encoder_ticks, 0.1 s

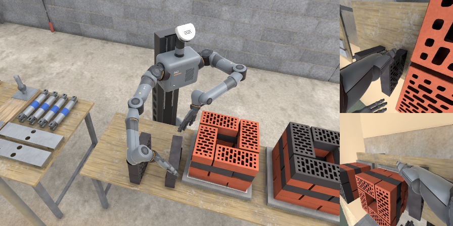R joints 60 65 -60 32 -38 90 -129, 655 -367 364, -3 100 -7, 40 -5 -91, 28, tips 58 103 74, 33 143 97, 6 153 102, -21 141 101. L joints 92 34 -79 97 -100 58 99, 496 -138 299, 81 -17 -56, 57 46 68, 28, tips 58 -103 74, 33 -143 96, 6 -153 101, -22 -144 97. Torso joints 557. Base. Camera 1232 -804 1455, -58 37 -72, 50 87 5
2733,2787,1366,2415,1617,3077,579,28,58,103,74,33,143,97,6,153,102,-21,141,101,3097,2438,1152,3152,913,2705,3172,28,58,-103,74,33,-143,96,6,-153,101,-22,-144,97,557,0,0,2048

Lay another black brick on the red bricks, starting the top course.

2729,2790,1366,2419,1615,3072,582,28,58,103,74,33,143,97,6,153,102,-22,144,97,3095,2433,1150,3151,909,2704,3177,28,58,-103,74,33,-142,97,6,-153,102,-22,-145,97,557,0,0,2048
